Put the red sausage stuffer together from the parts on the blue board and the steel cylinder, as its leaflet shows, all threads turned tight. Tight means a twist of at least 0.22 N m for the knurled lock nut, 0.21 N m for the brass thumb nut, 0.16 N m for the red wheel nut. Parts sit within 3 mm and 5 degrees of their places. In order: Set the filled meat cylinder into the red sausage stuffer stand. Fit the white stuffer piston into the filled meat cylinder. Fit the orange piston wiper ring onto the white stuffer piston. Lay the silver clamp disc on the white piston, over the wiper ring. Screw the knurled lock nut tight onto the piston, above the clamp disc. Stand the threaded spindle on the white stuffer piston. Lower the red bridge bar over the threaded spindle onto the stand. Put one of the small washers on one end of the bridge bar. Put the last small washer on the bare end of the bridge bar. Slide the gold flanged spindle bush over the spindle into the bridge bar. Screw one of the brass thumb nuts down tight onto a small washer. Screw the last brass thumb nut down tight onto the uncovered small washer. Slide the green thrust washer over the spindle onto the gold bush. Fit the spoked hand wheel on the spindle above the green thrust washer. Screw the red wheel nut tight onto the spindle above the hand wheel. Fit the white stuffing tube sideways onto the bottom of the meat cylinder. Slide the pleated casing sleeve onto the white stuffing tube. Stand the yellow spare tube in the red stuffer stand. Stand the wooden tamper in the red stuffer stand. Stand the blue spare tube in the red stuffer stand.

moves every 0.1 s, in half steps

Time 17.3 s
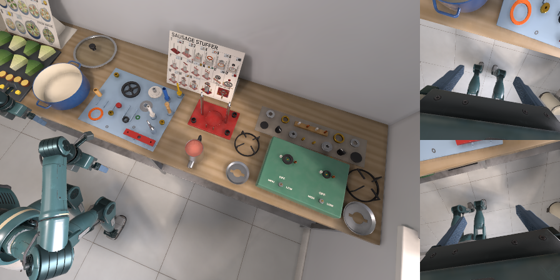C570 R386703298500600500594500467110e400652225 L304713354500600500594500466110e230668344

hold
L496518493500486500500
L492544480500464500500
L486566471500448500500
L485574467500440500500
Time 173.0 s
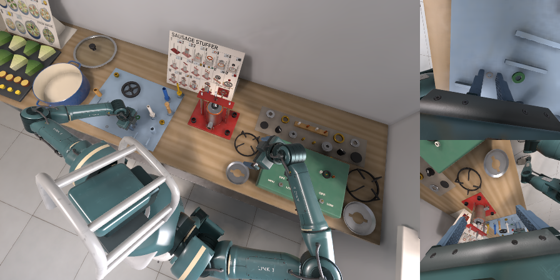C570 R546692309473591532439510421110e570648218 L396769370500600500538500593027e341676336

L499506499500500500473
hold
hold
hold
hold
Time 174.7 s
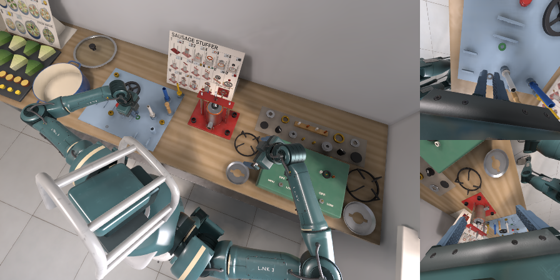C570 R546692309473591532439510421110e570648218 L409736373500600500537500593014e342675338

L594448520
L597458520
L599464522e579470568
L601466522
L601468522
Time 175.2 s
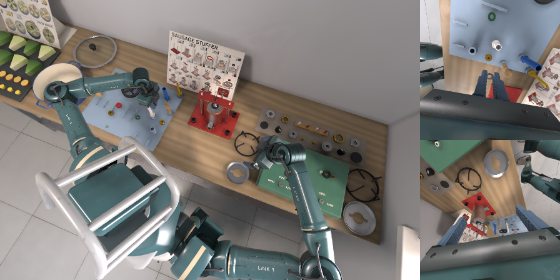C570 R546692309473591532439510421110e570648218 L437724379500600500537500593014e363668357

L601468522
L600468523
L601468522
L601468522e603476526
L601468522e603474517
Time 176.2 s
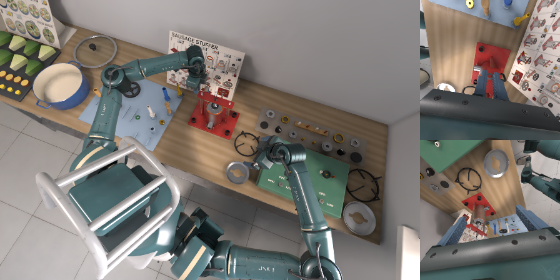C570 R546692310473591532439510421110e570648218 L490707391499600499537501593014e417658368

L544486511
hold
L499500501
hold
L500500500
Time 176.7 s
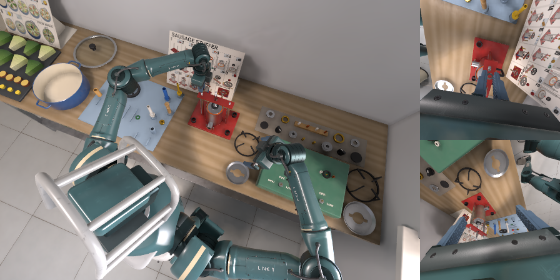C570 R546692309473591532439510421110e570648218 L493706392500600500537500593014e423657366

hold
L499508501
L497524500
L497532500
L497526500
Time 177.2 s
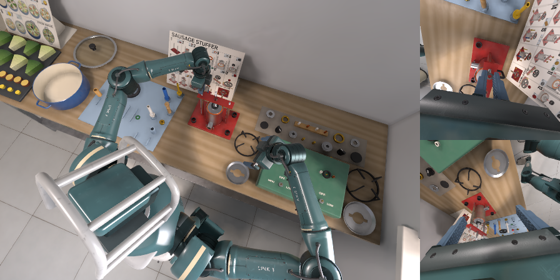C570 R546692310473591532439510421110e570648218 L493711392500600500537500593014e423659367

L497516500
L497508500
L499506501
L497506503
L497506503
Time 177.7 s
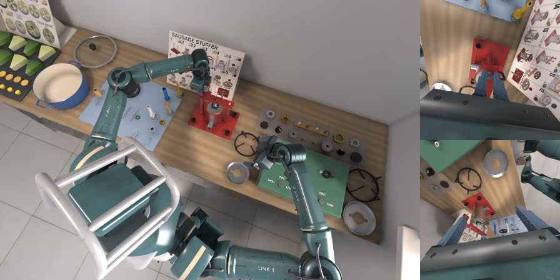C570 R546692309473591532439510421110e570648218 L492713392500600500537500593014e422660367

L500506500
L500506500
hold
hold
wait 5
L500508500
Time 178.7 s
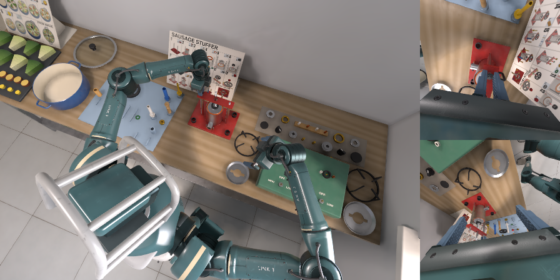C570 R546692309473591532439510421110e570648218 L492714392500600500537500593014e422661367

L500516500
L500518500
L500514500
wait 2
L500506500500500500500
hold
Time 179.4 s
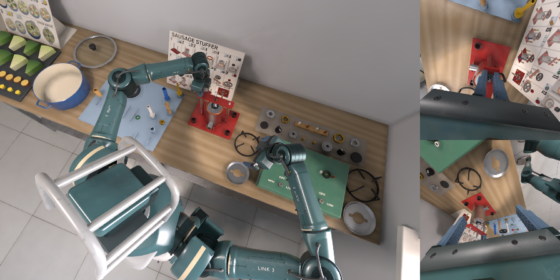C570 R546692309473591532439510421110e570648218 L492716392500600500537500593014e421662368

hold
L500502500
L500500500500500500511
hold
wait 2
L500498500
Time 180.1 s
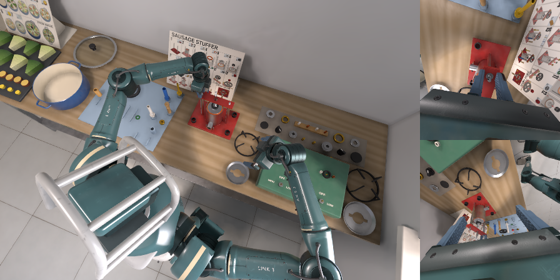C570 R546692309473591532439510421110e570648218 L492716392500600500537500593025e421662368

L500484500
L500466500
L500444500
L499432499
L500428500
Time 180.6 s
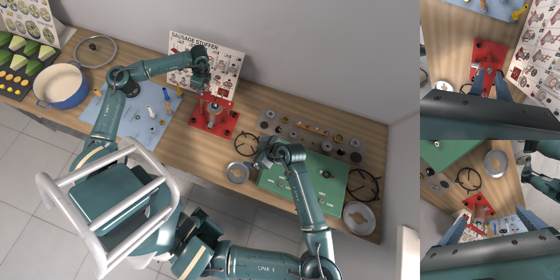C570 R546692309473591532439510421110e570648218 L492708392500600500537499593025e422657367

L501436499
L501460499
L500486500
hold
hold
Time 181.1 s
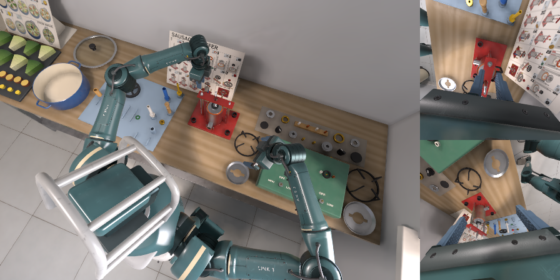C570 R546692309473591532439510421110e570648218 L492697392500600500537500593025e423653365

L461518494
L421536487
L398546487e389516515
L398546487499500501503e391516505
L403544485
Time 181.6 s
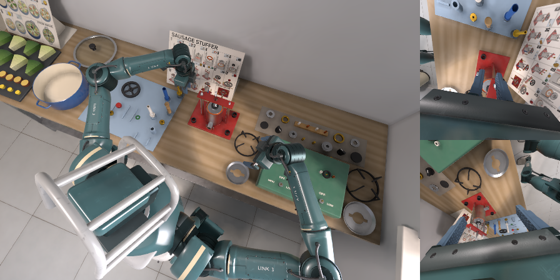C570 R545692310473591532439510421110e570648218 L474705389500600500537500593025e402657368

L401546484
L400546485
L400544485
L403544485
L403544485
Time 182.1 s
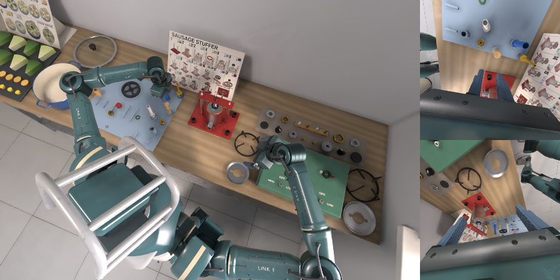C570 R546692310472591532439510421110e570648218 L450716385500600500537500593028e376664364

L403544485
L401546484
L401546484
L401546484
L403544485
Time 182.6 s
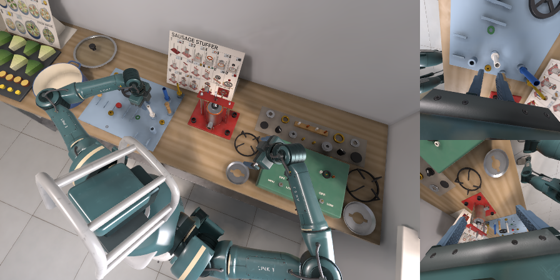C570 R546692309472591532439509421110e570648218 L421729380500600500537500593028e353672350

L403544485500500500500
L401544484
L401544484e446518421
L403544485e453518423
L403546485e460516424
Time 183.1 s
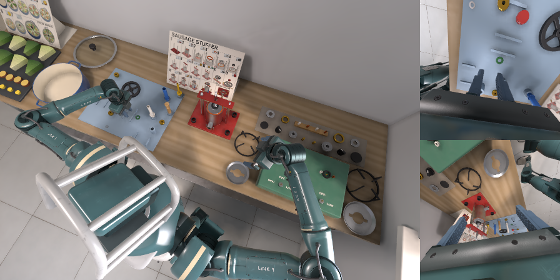C570 R546692309473591532439510421110e570648218 L395741376500600500537500593028e337677330

L403546485e467514426
L403544485
L403544485
L403544485
L408542486
